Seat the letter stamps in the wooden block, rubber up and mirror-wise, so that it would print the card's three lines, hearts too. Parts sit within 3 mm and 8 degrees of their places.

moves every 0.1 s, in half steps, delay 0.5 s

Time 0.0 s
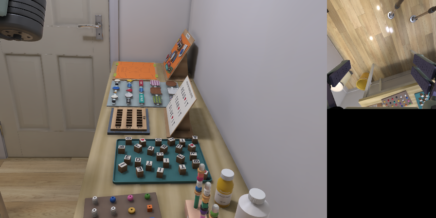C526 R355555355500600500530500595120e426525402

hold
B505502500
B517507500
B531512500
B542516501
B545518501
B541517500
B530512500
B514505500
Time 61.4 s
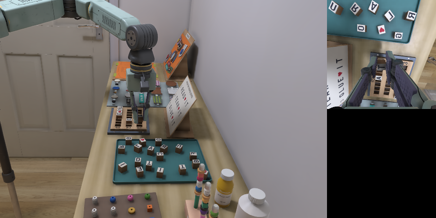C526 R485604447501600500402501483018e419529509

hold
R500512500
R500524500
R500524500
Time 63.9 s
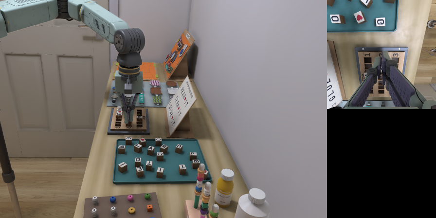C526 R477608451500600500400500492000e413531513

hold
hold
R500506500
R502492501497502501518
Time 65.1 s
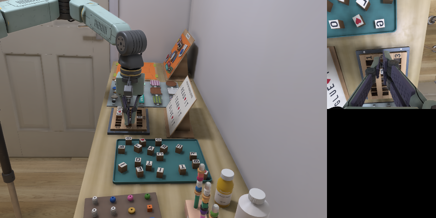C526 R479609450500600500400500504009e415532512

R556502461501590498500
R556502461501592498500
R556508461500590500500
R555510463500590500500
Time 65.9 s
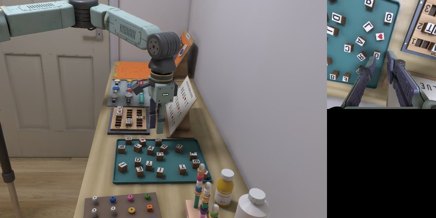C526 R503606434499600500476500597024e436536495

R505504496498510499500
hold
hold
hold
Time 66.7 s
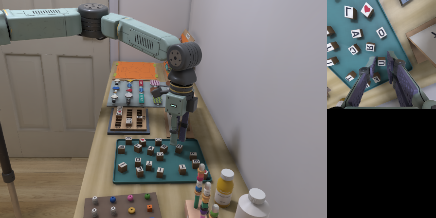C526 R515610426500600499545501590024e445540483

hold
hold
hold
hold
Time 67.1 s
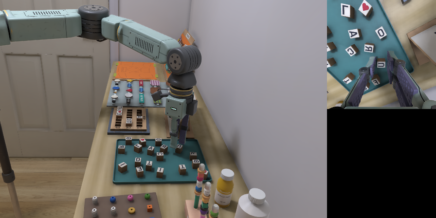C526 R515612426500600500544500590024e446541483

hold
hold
R500490500
R498478499
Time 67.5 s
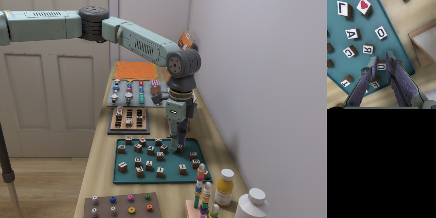C526 R515615426500600500544500590018e446542483

R498470499
R499468502500496500500
R491474509500484500500
R477482518500468500500
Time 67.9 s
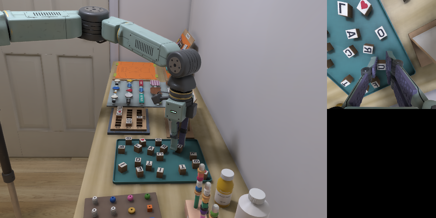C526 R515615426500600500544500590018e446542483

R458486530500446500500
R443486540500428500500
R434486549499416502500
R431490550499412502500e445488559
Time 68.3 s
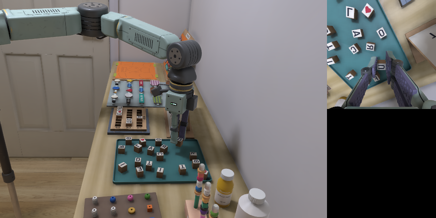C526 R515608427500600500542500591018e445539483

R430494552501410503500
R430496552501410503500
R430498552499412502500
R430500552499412502500
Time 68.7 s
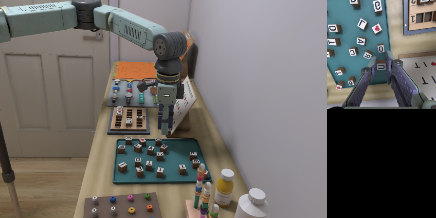C526 R505605434501600500498500600018e438535492

R429504551499410502500
R431508550500412500500
R441512544500424500500
R453514534499438502500
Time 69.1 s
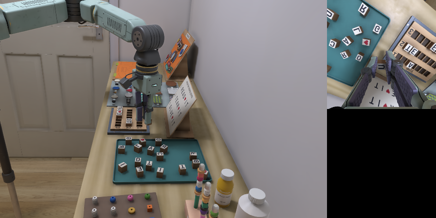C526 R489604445500600500436500577018e425532505

R470512523501458503500
R482508513501476503500
R493504505500490500500
hold
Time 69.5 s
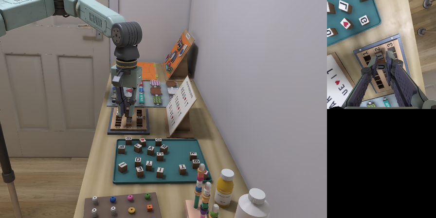C526 R474605456501600500402501521018e409529515

R501500498500500500500
hold
R500502500
R500512500
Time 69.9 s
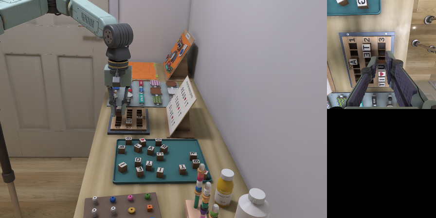C526 R468607460500600500400500494018e401528518

R500522500
R501524498
R502518501e504514500
R500510500e502510501
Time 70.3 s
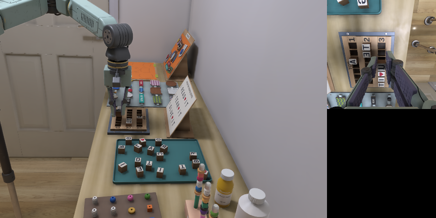C526 R468607460500600500400500492018e401528518

R500506500e499508502
hold
hold
hold
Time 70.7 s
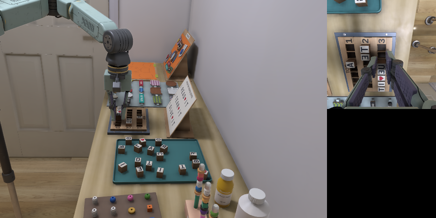C526 R468611460500600500400500493018e401530518

R500504500500500500510
R500504500500500500506
hold
hold
R500492500
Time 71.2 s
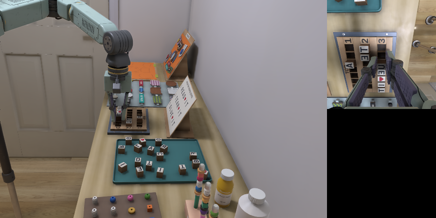C526 R468612460500600500400500493018e402531518

R500476500
R500474500500500500476
R500486500
R500498500
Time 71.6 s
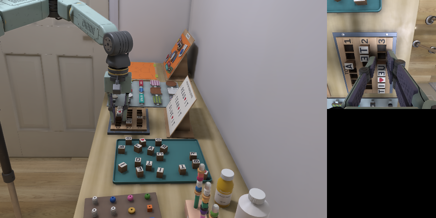C526 R468612460500600500400500493024e402532518

R500500500
hold
hold
R500512500
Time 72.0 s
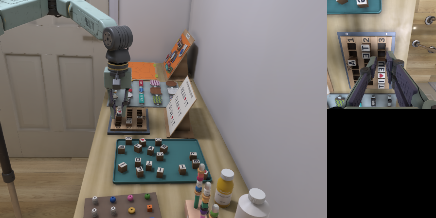C526 R468608460500600500400500493017e401530518

R500534500
R501538498
R499526497
hold
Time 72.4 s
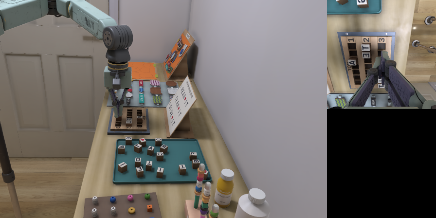C526 R468608460500600500400500493000e401529518

hold
R500506500
R501492498497496501518
R504484493497484501500
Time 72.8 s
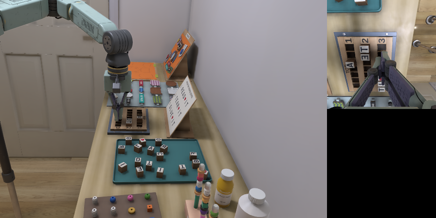C526 R468611460500600501400501493000e402531518

R507482483498468499500
R513484471500446500500
R518486460500428500500
R520490452500418500500
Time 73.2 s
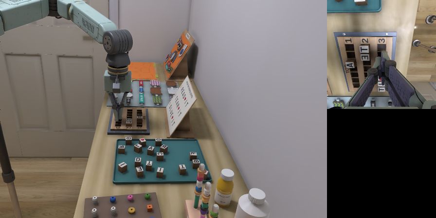C526 R468611460500600501400500492000e402531518

R521492450500414500500
R522494448500412500500
R523496447500410500500
R522500448500412500500e544498471
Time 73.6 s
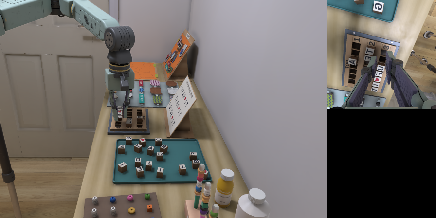C526 R470608455500600500408500461023e405529517

R522500448501410498500e542500470
R521502450501412498500
R522504448498412499500
R524508449498410499500
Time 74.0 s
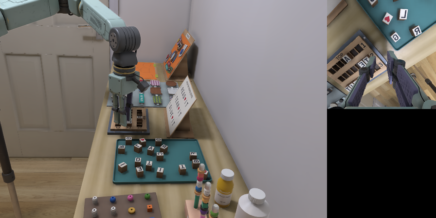C526 R475606444500600500450500413024e415526511

R521512450500412500500
R519512456500422500500
R516512465500438500500
R509510478500458500500
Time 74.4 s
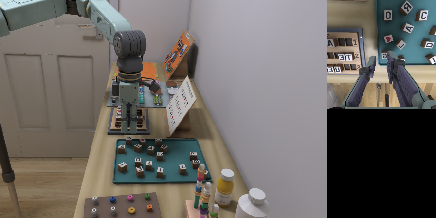C526 R480606433500600500515500401024e425525503

R504508488498476499500
R502504496499488497500
hold
hold
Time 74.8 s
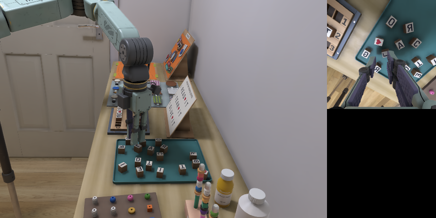C526 R485609423500600500569500428024e434525495

R498512499500500500500
R499522497500498500500
R501524498
R500518500500500500486
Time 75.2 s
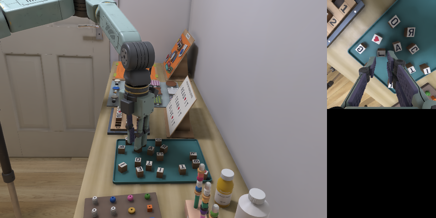C526 R486610420500600500580500441024e436525493

hold
R500502500
hold
hold
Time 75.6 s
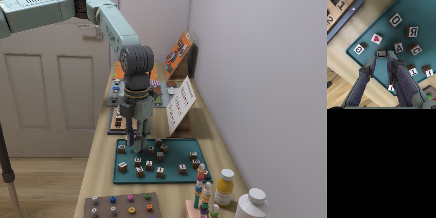C526 R486613420500600500581500441024e437526492

hold
R500498500
R500488500
R500478500
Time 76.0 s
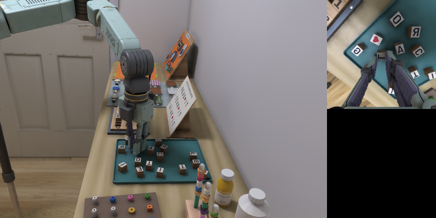C526 R486615420500600500581500441018e437527492

R500470500
R499468502500498500500
R492474516499490502500
R484476535499480502500
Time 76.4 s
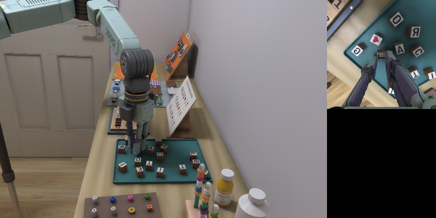C526 R486614420500600500581500441018e437527492

R472478562500464500500
R458482584502452501500
R454490598502446501500
R452498601499444502500e411486559
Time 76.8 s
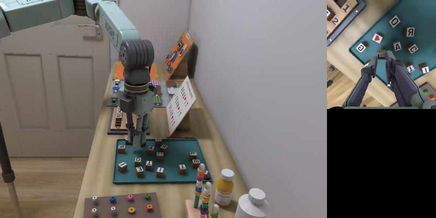C526 R485608421500600500582500442018e436524493

R457508588499452502500e420496551
R465514572502460501500
R479516545502474501500
R490514524500486500500
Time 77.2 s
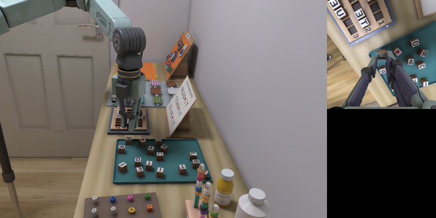C526 R478604436500600500595500469018e425519501

R494508511500492500500
hold
hold
hold
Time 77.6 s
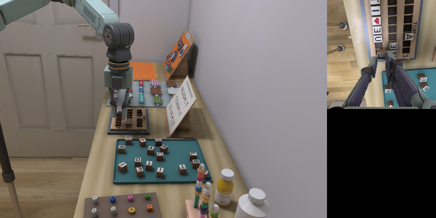C526 R470605452500600500600500500018e408517512

R501512498
R501524498500502500500
R501524498
R500518500
R500510500
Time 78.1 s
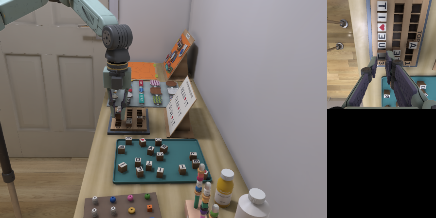C526 R468607455500600500600500508018e405517513

R500506500
hold
hold
R500504500500500500510
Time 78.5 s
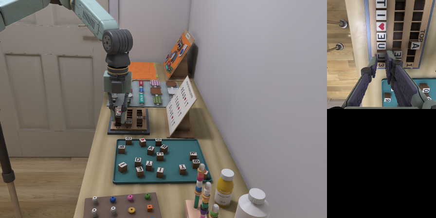C526 R468611455500600500600500507018e406519513

R500504500500500500506
hold
hold
R500492500
R500476500
